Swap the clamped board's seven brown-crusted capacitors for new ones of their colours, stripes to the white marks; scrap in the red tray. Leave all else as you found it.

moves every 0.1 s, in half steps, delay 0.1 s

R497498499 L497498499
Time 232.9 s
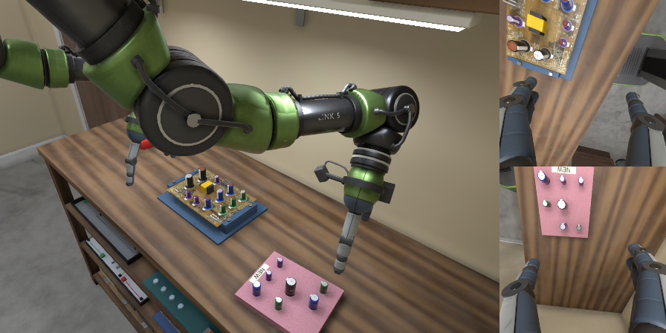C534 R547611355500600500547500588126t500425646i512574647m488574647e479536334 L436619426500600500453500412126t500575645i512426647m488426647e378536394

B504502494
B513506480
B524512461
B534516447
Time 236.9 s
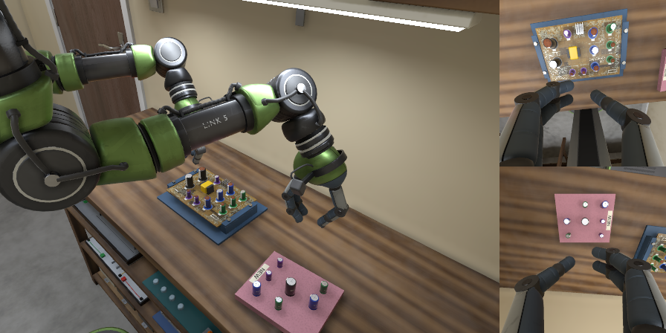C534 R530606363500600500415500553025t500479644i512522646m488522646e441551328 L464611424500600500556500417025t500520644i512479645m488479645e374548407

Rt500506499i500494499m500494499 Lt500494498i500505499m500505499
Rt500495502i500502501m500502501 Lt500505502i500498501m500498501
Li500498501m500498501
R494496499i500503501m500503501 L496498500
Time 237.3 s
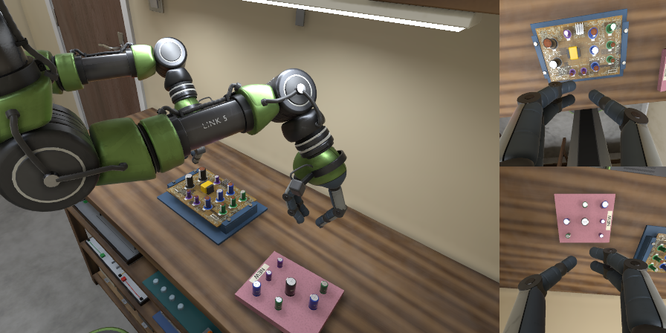C534 R530606363500600500415500553020t500482644i512519646m488519646e440551328 L464611424500600500556500417020t500518644i512481645m488481645e374548407

hold
hold
R497498499
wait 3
Re504506502 Le501506502
R497496499e504514502 L497498499e500514500
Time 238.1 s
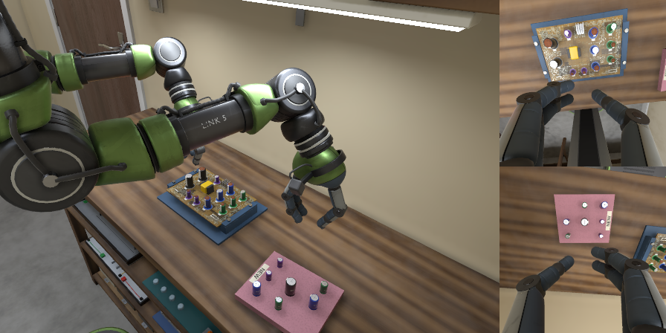C534 R530606363500600500415500553026t500478645i512521646m488521646e440551328 L464611424500600500556500417025t500522645i512479646m488479646e374548407

Re504524502 Le500524500
Re504532502 L497496499e500532500
Re505538504 Le501538502
Re507544503 Le501544502
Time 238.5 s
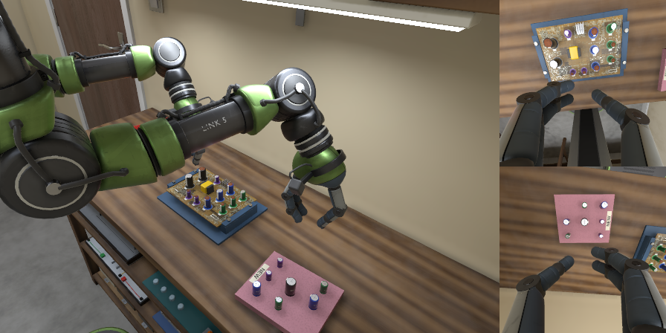C534 R530606363500600500415500553026t500478645i512521646m488521646e440554328 L464611424500600500556500417025t500522645i512479646m488479646e374552407

Re508548505 Le503548501
Re509550506 Le504550502
Re511550507 Le507550503
Re511550507 Le507550503
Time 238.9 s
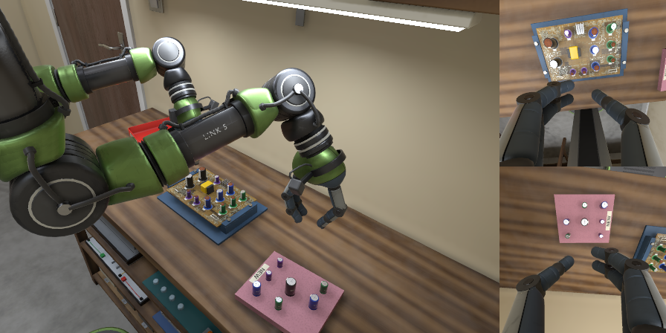C534 R529606363500600500415500553026t500478645i512521646m488521646e441562328 L464611424500600500556500417025t500522645i512479646m488479646e374560407

Re513548509 Le508548505
Re511544507 Le508544505
R497500499e511538507 L499500498e508538505
Re511532507 Le507532503
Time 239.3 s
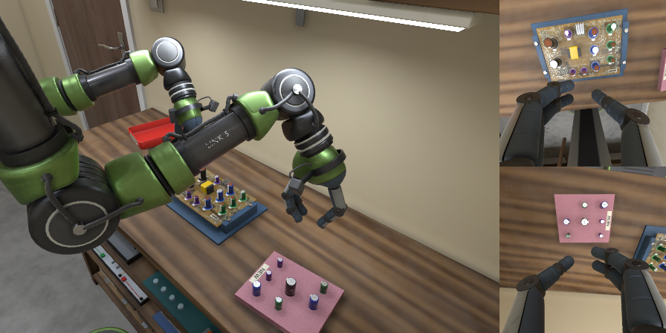C534 R530606363500600500415500553026t500478645i512521646m488521646e442571329 L464611424500600500556500417025t500522645i512479646m488479646e374568407

hold
Re508516505 L497500499e504516502
hold
hold
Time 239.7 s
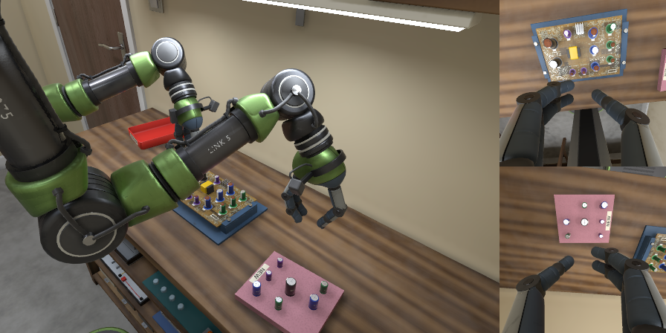C534 R529606363500600500415500553026t500478645i512521646m488521646e443575330 L464611424500600500556500417025t500522645i512479646m488479646e375572407

hold
hold
R496508498500504500500t500501500 L496498509
R494516494500508500500t500504499i500497500m500497500 L498498523500498500500
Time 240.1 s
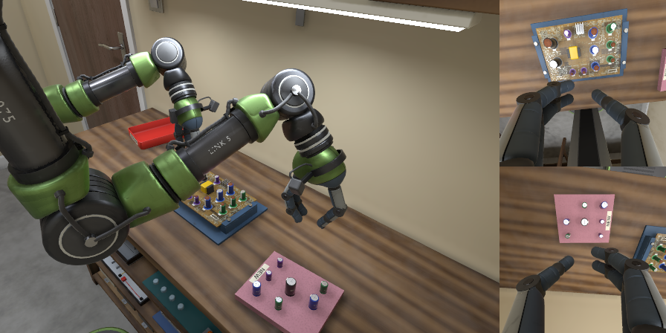C534 R530606363500600500415500553026t500478645i512521646m488521646e444576330 L464611424500600500556500417025t500522645i512479646m488479646e375573407

R488536489501514502500t500501500i500501500m500501500 L500512545501494502500
R483552485501520502500i500499500m500499500 L502532563501490502500
R480572480502526503500 L503556579504488502500
R478586476502530503500t500499500 L502574586504486502500
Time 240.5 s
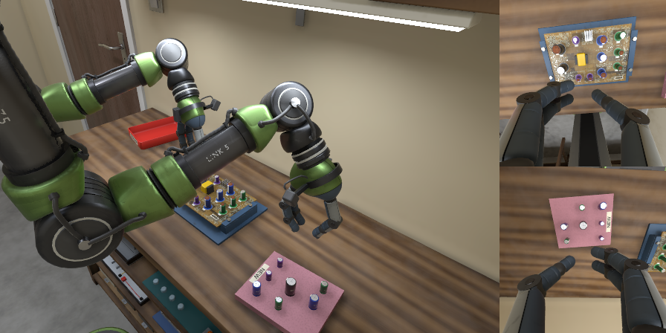C534 R528613361499600501420499560023t500480645i512520646m488520646e442576329 L465614432499600501559501419026t500522645i512479646m488479646e377572409

R478594476502532503500 L501588587504488502500
R476596477501532502500t500499500 L501592580504488502500
R477590479501528502500 L500588564506490501500
R481580481501524502500 L500578545
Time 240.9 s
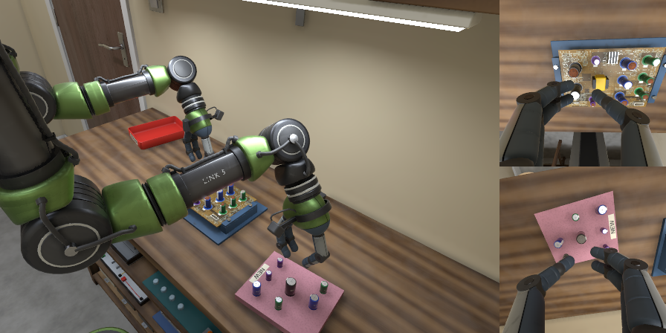C534 R524629358497600502433496574024t500479645i512520646m488520646e439576327 L465629446497600502565504424026t500522645i512479646m488479646e380570414

R487560487503516501500 L496560524
R492544491503510501500 L496542509
R495524496 L498522501
hold
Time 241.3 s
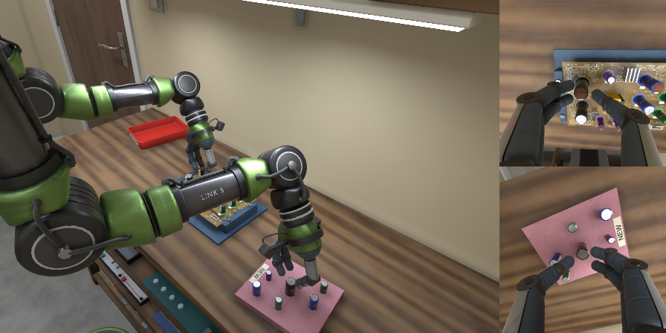C534 R522639356497600504440495580024t500479645i512520646m488520646e438577326 L465639451497600504566505425026t500522645i512479646m488479646e383569417

hold
L497500499
hold
Lt500496500i500504500m500504500
R497498499500504500500 L497498499500498500500
R499500498500508500500 L497496499t500495500i500504500m500504500
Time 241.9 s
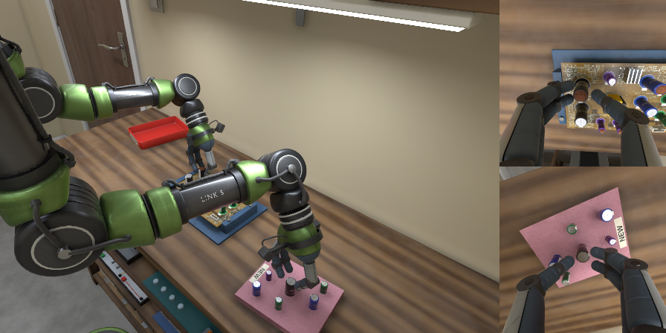C534 R522640356497600504440495580024t500479645i512520646m488520646e438577326 L466640451497600504566505425023t500520645i512481646m488481646e383569417

R499504498500510500500 Lt500495500i500504500m500504500
R499508498499508498500 L497500499t500496500i500504500m500504500
R497510499499506498500 L499500498t500501500i500504500m500504500
R497512499 Lt500495498i500503499m500503499
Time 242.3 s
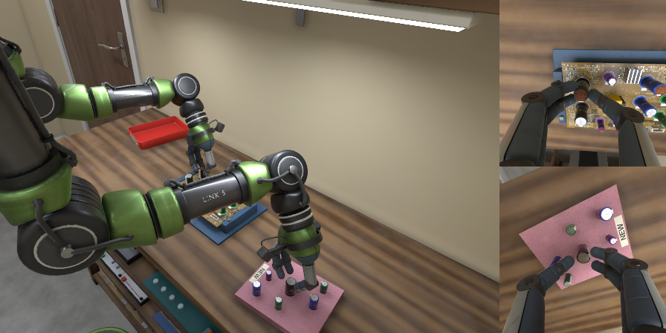C534 R522641355497600504445495583024t500479645i512520646m488520646e438577326 L465639451497600504567505426015t500516646i512484647m488484647e383569417

R497512499 L499496498t500483492i500512495m500512495
R497512499 Lt500472485i500520491m500520491
R499510498 L497492499t500470483i500523489m500523489
R499506498 L498486501t500472484i500524488
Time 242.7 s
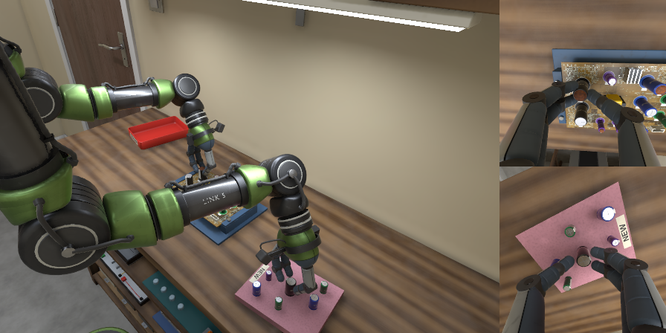C534 R522643355497600504445495584024t500479645i512520646m488520646e439577326 L465640451497600504567505426011t500513644i512485646m488486646e383569417

L498478501
R497500499 L500472500
L499474498
hold
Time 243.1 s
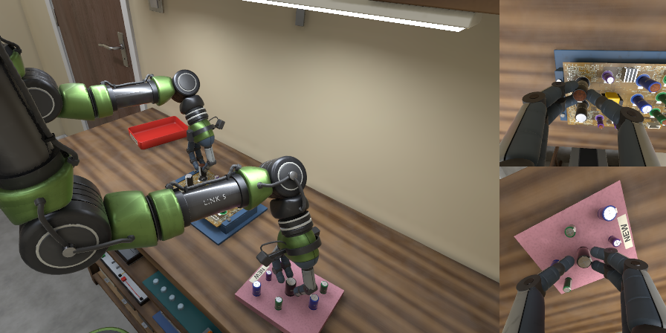C534 R522644355498600504445495584024t500479645i512520646m488520646e439576326 L466636451497600504567505426010t500513644i512485646m488486646e382569417

hold
hold
hold
L497498499
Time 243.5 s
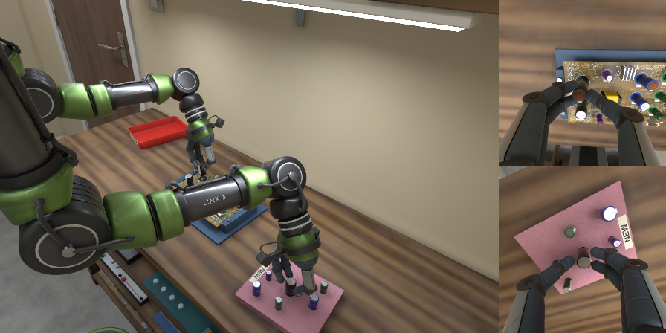C534 R522644355498600504445495584024t500479645i512520646m488520646e439576326 L466636451497600504567505426010t500513644i512485646m488486646e382569417

Rt500504500i500496500m500496500 L497494499t500477488i500522489m500520490
R497496499501500502500 L496486500t500479490i500520491m500518492
Rt500504500i500496500m500496500 L493480504500498500500t500481491i500519491m500517492
R500498500t500504500i500496500m500496500 L490480511500496500500t500482492i500518492m500516493
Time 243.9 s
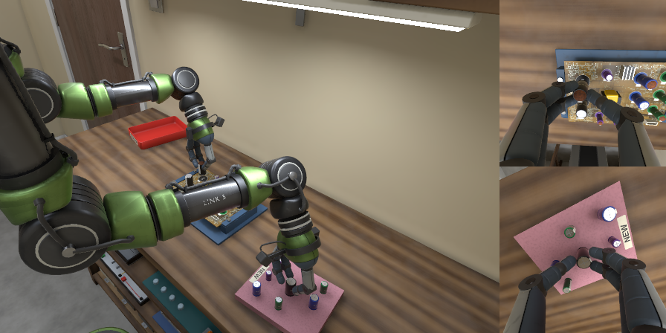C534 R522644355497600504445495584018t500482645i512517646m488517646e439576326 L465635451497600504567505426010t500513644i512485646m488486646e382569417

Rt500504500i500496500m500495500 L486484516500492500500t500483493i500517493m500515494
Rt500499500i500496500m500501500 L483490522500490500500m500514494
Rt500503499i500498499m500497499 L478496528500488500500t500484493i500516493
R497500499t500510496i500493497m500492497 L475498535500488500500
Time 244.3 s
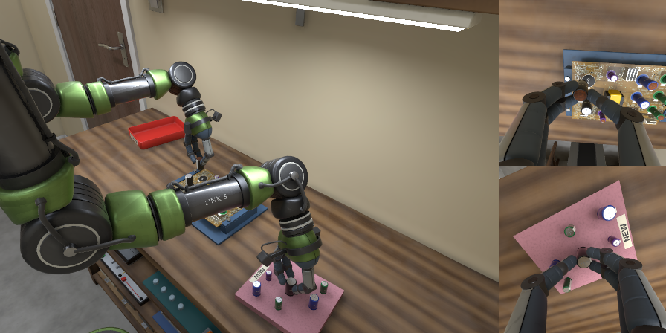C534 R522644355497600504445495584016t500483646i512514647m488516647e439576327 L463632454496600504570505429011t500514644i512485646m488486646e381570417

R497496499t500518492i500489495m500487495 L469498541500484500500m500513495
R497484499t500514494i500491496m500490496 L466498547500482500500i500515493
R497466502t500512495i500492497m500489496 L460498553500480500500t500484493
R493446507500496500500 L458498560500478500500
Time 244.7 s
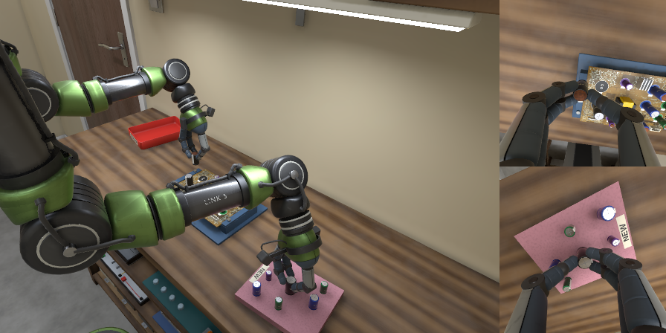C534 R522643355497600504445495584012t500486644i512513646m488515647e439576327 L459632461496600503577505436011t500514644i512485646m488486646e379570418

R483434522500490500500m500488496 L452498563500476500500
R471428544500480500500t500511496 L452500566500474500500
R453434572500468500500 L452500566501474502500
R437446599500454500500 L453500568501474502500
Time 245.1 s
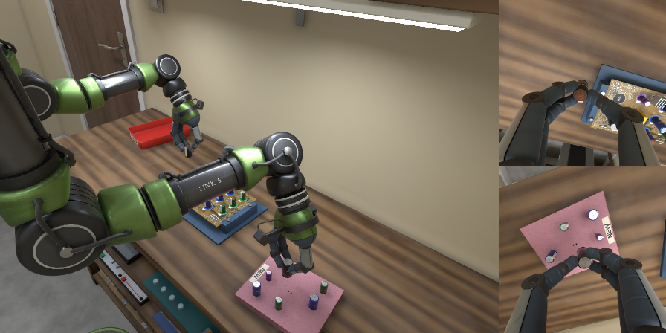C534 R520632360497600504439495579012t500486644i512513646m488515647e438577326 L451632472496600502585505447011t500514644i512485646m488486646e376570421

R426464618501446502500t500513495i500490497m500487495 L453498568503474501500
R419482630501440502500t500515494i500489496m500485494 L451498569502474499500
R415492634501438502500t500517492i500488495m500484493 L450498567502474499500
R414498637501436502500 L450498567500474500500
